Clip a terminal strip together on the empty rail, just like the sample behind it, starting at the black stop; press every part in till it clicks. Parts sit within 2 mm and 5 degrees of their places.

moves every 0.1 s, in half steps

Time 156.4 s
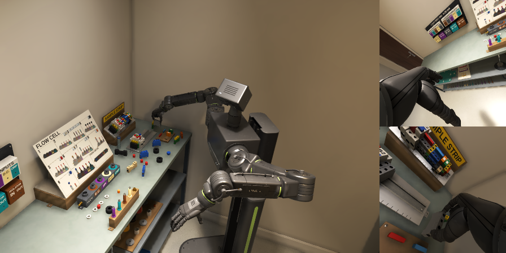C529 R468770741508599514413500549025t512513604i512564605m506537553r492535548l482534544e554701709 L516709452500600500598500521081t513510603i518411604m503410605r489410602l476412586e612672467

R410496390500482500500
R410506390498482502500
R415518395498482502500
R424532407498484500500
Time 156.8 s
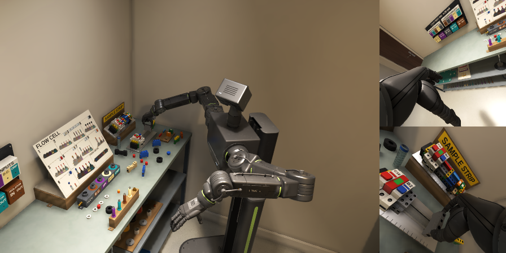C529 R451771722506599514408500539025t512513604i512564605m506537553r492535548l482534544e543701708 L516709452500600500598500521081t513510603i518411604m503410605r489410602l476412586e612672467

R441540425500488500500
R462544451500492500500
R480536471
R492524488
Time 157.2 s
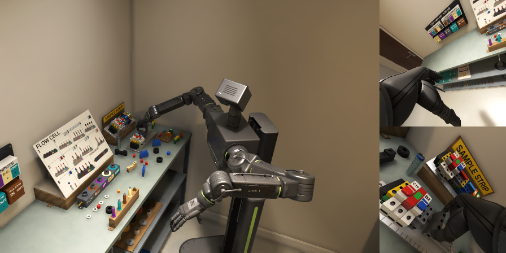C529 R445777714506599514406501535025t512513604i512564605m506537553r492535548l482534544e533702706 L516709452500600500598500521081t513510603i518411604m503410605r489410602l476412586e612672467

hold
hold
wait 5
R501502494500500502500
R500506490498500502500
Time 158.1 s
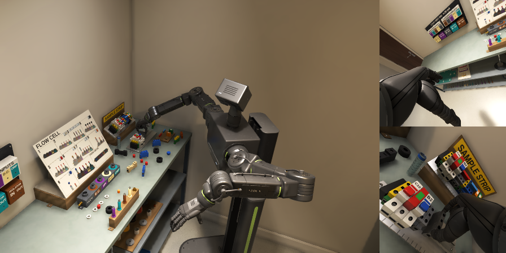C529 R444778714506599514406501535025t512513604i512564605m506537553r492535548l482534544e532702706 L516709452500600500598500521081t513510603i518411604m503410605r489410602l476412586e612672467

R499508485
R497508485
R497506485
R497506487
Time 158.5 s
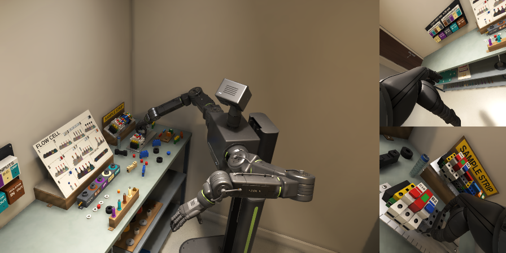C529 R444780711505599513406501535025t512513604i512564605m506537553r492535548l482534544e530702706 L516709452500600500598500521081t513510603i518411604m503410605r489410602l476412586e612672467

R500508492
R501510496
R502512498
R502512500
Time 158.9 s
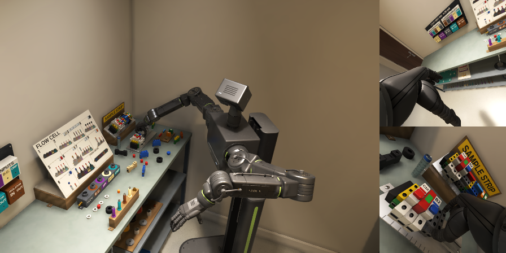C529 R444781710505599513406501534025t512513604i512564605m506537553r492535548l482534544e529702705 L516709452500600500598500521081t513510603i518411604m503410605r489410602l476412586e612672467

hold
R502506500
hold
hold
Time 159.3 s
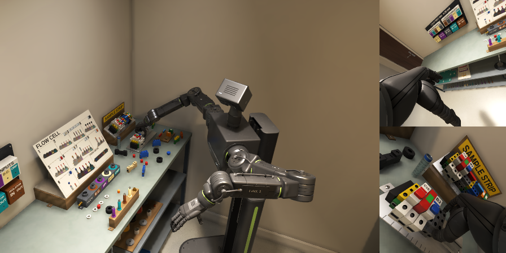C529 R444782710505599513406500534025t511513604i512564605m506537553r492535548l482534544e529702705 L516709451500600500598500521081t513510603i518411604m503410605r489410602l476412586e612672467

R502514502t504530492i505472492r500501500l500501500
R503520503t506541484i507462483
R503526503t506541484i507461483l500501499
R503532503t506542483i506460481r499501499
